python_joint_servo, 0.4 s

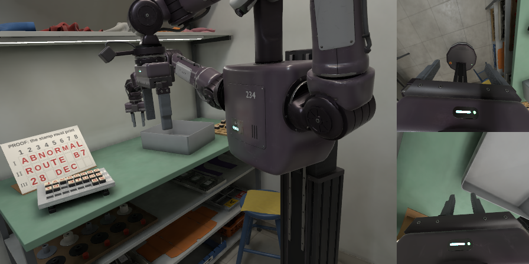R joints -29 120 -56 47 -3 69 -141, 247 -825 145, 0 0 -100, -90 44 0, 38. L joints 166 9 -124 105 -49 68 -172, 375 8 343, 0 0 -100, 0 -100 0, 110. Torso joints 667. Base. Camera 534 570 469, -40 -88 -27, -90 43 -8
right.servo_j([-0.504, 2.100, -0.972, 0.813, -0.059, 1.211, -2.453])
right.gripper.move(0.038)
left.servo_j([2.898, 0.161, -2.168, 1.827, -0.853, 1.180, -3.004])
left.gripper.move(0.110)
torso.move(0.667)
base.move(0.000, 0.000, 0.000)

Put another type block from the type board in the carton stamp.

right.servo_j([-0.499, 2.100, -0.976, 0.816, -0.059, 1.210, -2.455])
left.servo_j([2.900, 0.163, -2.166, 1.830, -0.854, 1.179, -3.002])
base.move(0.015, -0.065, -0.234)
